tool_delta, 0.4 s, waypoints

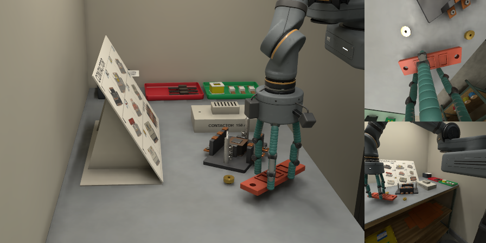R 210 528 1049, 1 100 -1, 28 0 96, 70. Base. Camera 1427, 0 36 93, 100 -1 0

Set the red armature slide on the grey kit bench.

R501501531501500500491 B500500500
